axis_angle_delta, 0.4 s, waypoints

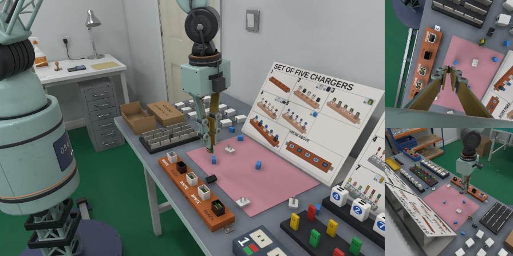R 649 -141 111, 2 0 -100, 81 59 2, 13. Base. Camera 573 -895 536, 3 89 -45, 100 -6 -5

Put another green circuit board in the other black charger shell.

position: -8.6 -2.5 -1.2; rotation: 0.01 0.14 -0.99 10.4; gripper: 0.0
base: 0.0 0.0 0.0
